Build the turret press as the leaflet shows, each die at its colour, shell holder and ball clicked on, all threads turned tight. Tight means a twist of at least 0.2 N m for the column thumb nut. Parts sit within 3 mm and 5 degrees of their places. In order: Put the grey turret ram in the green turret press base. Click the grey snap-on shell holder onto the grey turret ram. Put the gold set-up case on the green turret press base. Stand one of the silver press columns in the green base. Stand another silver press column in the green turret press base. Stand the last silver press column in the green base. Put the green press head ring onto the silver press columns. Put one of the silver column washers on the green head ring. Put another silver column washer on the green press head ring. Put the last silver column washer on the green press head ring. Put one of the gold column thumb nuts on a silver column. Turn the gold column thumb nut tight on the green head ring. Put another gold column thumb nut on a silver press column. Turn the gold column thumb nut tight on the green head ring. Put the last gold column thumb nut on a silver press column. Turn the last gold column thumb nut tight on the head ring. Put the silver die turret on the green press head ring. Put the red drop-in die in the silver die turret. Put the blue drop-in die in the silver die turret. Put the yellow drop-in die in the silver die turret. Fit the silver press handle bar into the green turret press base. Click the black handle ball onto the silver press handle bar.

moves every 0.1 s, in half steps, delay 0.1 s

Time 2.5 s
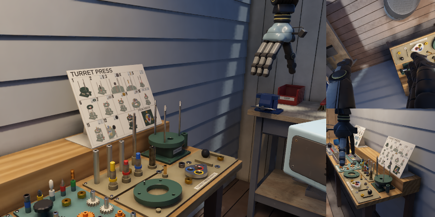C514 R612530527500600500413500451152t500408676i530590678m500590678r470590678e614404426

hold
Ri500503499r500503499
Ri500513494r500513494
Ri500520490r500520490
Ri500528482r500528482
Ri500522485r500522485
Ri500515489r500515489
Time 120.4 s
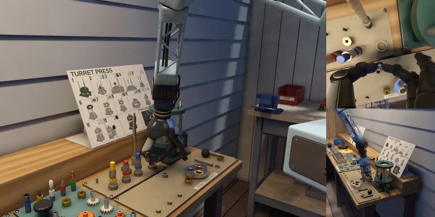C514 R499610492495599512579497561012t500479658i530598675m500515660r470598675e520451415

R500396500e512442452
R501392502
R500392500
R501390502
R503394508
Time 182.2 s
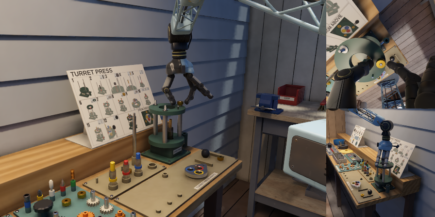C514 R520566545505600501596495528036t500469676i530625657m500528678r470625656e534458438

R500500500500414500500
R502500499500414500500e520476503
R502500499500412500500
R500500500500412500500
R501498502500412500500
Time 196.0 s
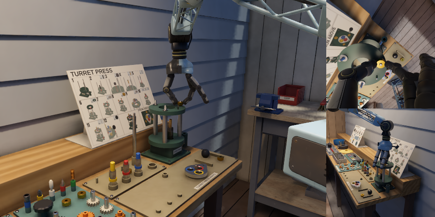C514 R520566545504600500600496497019t500478675i530608670m500521677r470607670e533460437

hold
Ri500495502
Ri500496502r500498501
Ri500496502
Ri500495502
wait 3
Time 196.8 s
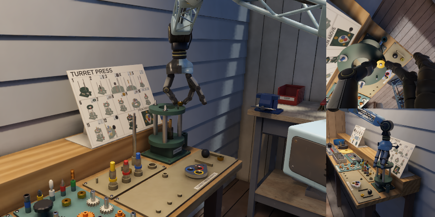C514 R520566545504600500600496497019t500478675i530595676m500521677r470599675e533460437

R501498502500506500500
R501498502500514500500
R502498499500516500500
R502498499500514500500
R500498500500510500500
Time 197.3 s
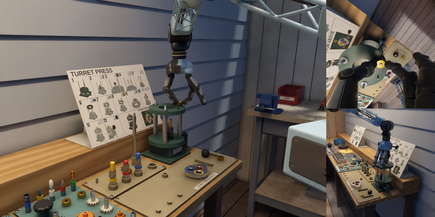C514 R520566545505600500599495488019t500478675i530595676m500521677r470599675e532460437

hold
hold
R503498500500508500500
R503498500500514500500
R501498502500516500500
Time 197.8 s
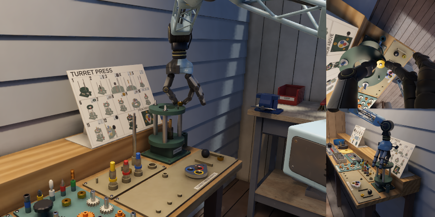C514 R520566545505600500598495482019t500478675i530595676m500521677r470599675e532461437

R500498500500516500500
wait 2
R502496499t500515494m500474489r500499500
Rt500505498m500491497
Rt500499500m500501500r500501500
R500496500r500501500
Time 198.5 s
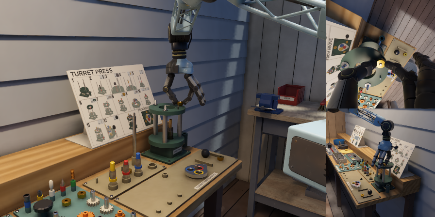C514 R520566545505600499597495475020t500477675i530595676m500521678r470598675e532461437

Rm500501500
R500496500t500500499
R500482500t500498500m500502500
R500466500t500493500i500510495m500507500r500508495
R498460494t500493500i500519489r500514492
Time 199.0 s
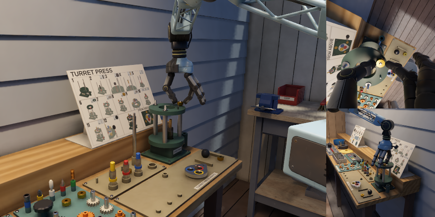C514 R520565545505600499597495474024t500475675i530595676m500523678r470600675e532461437

R492466489500496500500i500520488r500515491
R480476475501488502500t500497500i500518488r500514490
R467484462503480500500i500512492r500509493
R454490444503472500500i500508493e473470446
R444494434504468499500i500504496r500505496
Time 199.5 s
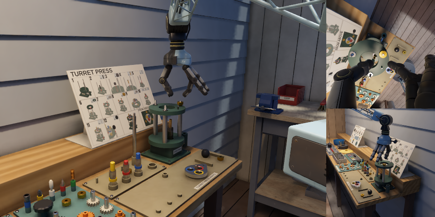C514 R516556541504600501598496482038t500468675i530620661m500530678r470616664e531453431

R441498429504466499500i500503497r500505496
R440500428503464500500r500505496
R440504428503464500500i500505496r500504496
R440508428504464502500i500505496r500503497
R440512428504464502500
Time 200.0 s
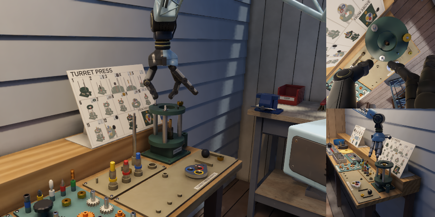C514 R500556522502600506599497514038t500468675i530622660m500530678r470623659e525444415

R441512429504466502500i500501499
R440518428504466502500i500501499e486482451
R440522428502464503500e486486453
R439530426502464503500e489490461
R442538431502466503500
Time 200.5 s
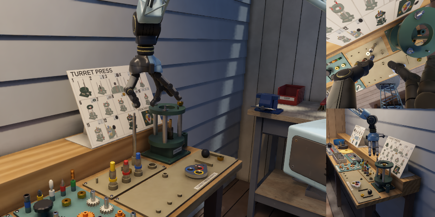C514 R483560503498600509589498546038t500468675i530623658m500530678r470624657e521438401

R451552439502470503500
R459564451502476503500
R475578469501486502500
R489588488500494500500
R500598500498498501500
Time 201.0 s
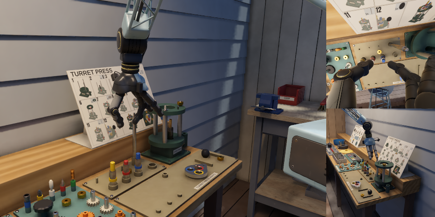C514 R471575489493599510575498567038t500468675i530623658m500530678r470624657e518441397

R501602502
R503596500e479556525
R502586499
R502568499
R501550502
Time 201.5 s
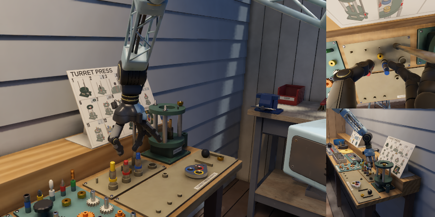C514 R470601488493599509574499567038t500468675i530623658m500530678r470624657e512455404

R501530502
R500518500
R500510500
R502506499
R500504500
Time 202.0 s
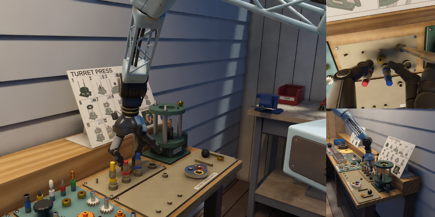C514 R470610488493599510574499567038t500468675i530623658m500530678r470624657e511461407

R500502500
hold
hold
hold
R502518499
R504534499
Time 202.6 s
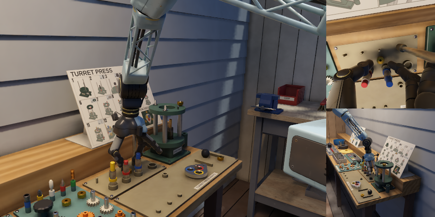C514 R470610488493599510574499567038t500468675i530623658m500530678r470624657e511461407

R503538500
R500530500
R502520499
R502512499
R500504500503500500500
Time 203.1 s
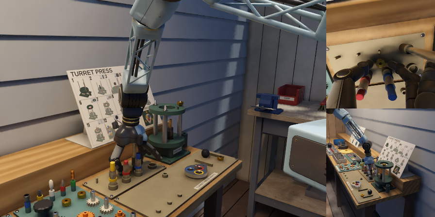C514 R471618488493599509574499567038t500468675i530623658m500530678r470624657e510466409

Rt500499501
hold
hold
Ri500504496m500492500r500502498
Rt500512500m500491499
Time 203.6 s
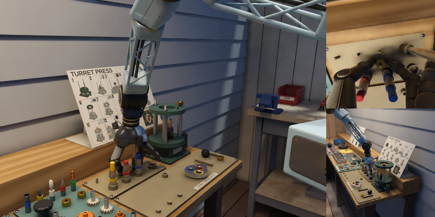C514 R471619488493599510574498567038t500469676i530623658m500530678r470624657e510466409

Rm500491499
Rt500511500i500505496m500490498
Rm500491498
Ri500502498m500490498
Rm500491498
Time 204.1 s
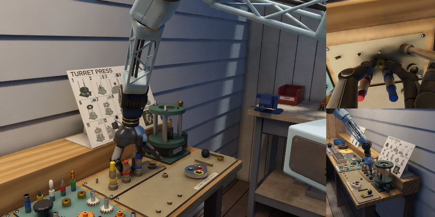C514 R471618488492599510574499567022t500476676i530626655m500522678r470626655e510466409

Ri500499501
Rm500492498
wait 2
R501488502
R501466502
R501440502500500500500
R502420499
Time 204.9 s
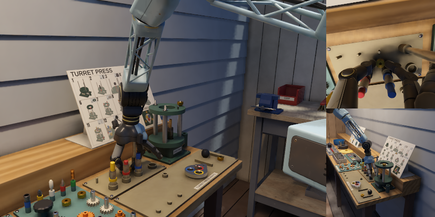C514 R471615488493599510574498567022t500476677i530626655m500521678r470626655e510464408

R500406500
R500398500
R502394503499496498500e520440470
R506392508499490498500e524442475
R513396515499482498500
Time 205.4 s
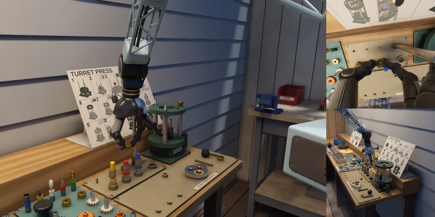C514 R471591489492599511573499568022t500476677i530626655m500521678r470626655e515448402

R521398522499474498500
R531404532500462500500
R538412542500448500500
R549424553499436498500
R554436560497428500500
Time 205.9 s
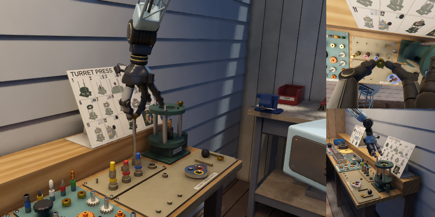C514 R477564495490599509549498587022t500476677i530626655m500521678r470626655e528432404

R557452565497422500500
R560464565498420501500e561494570
R557478565498422501500
R556490563500422500500
R554500560500426500500
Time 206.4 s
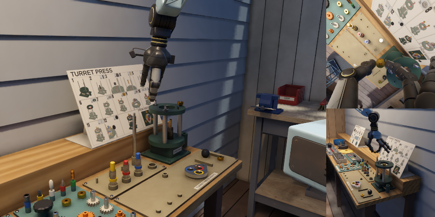C514 R492552511487599499480498598022t500476677i530626655m500521678r470626655e545427421

R548510552500436500500
R535518538500452500500
R524522527500466500500
R513520515500484500500
R504516505
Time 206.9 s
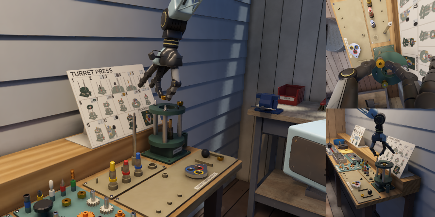C514 R504555524490599493433498574022t500476677i530626655m500521678r470626655e554433436

R500510500
R499508498500500500500
hold
R500502500
hold
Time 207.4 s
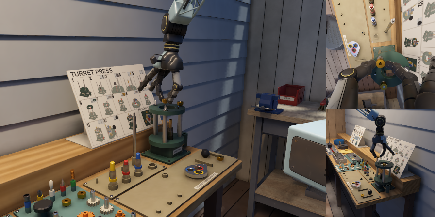C514 R504558524490599493431498572022t500476677i530626655m500521678r470626655e554435437

R502500499
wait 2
R501506502498500501500
R501512502
R501514502498500501500
R500512500
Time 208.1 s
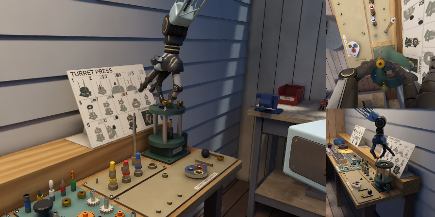C514 R504560524489599492431499573022t500476677i530626655m500521678r470626655e554436438

R500510500
R500508500
R500504500
hold
hold
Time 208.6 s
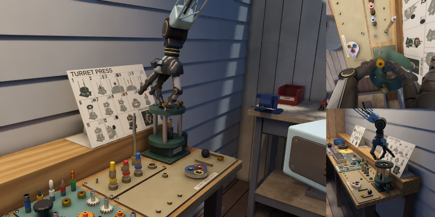C514 R504562524489599492431498573022t500476677i530626655m500521678r470626655e554437439

R500504500
R500510500
R502512499
R502508499500502500500
R502504499500522500500
